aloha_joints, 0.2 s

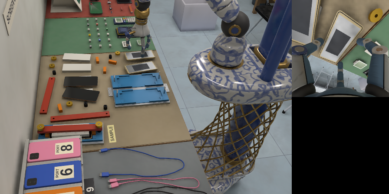R joints 25 42 -20 110 26 33 24, 391 -282 41, 0 1 -100, 8 -100 -1, 93, tips 0 -55 147, 47 27 147, -47 27 147. Torso joints 580. Base. Camera 670 1032 892, -19 -73 -66, -98 19 7
[0.433, 0.729, -0.348, 1.921, 0.450, 0.579, 0.411, 0.66, 0.000, -0.055, 0.147, 0.047, 0.027, 0.147, -0.047, 0.027, 0.147, 0.580, 0.000, 0.000, 0.000]

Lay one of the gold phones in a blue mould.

[0.434, 0.730, -0.348, 1.924, 0.451, 0.572, 0.409, 0.67, 0.000, -0.056, 0.147, 0.048, 0.028, 0.147, -0.048, 0.028, 0.147, 0.580, 0.000, 0.000, 0.000]
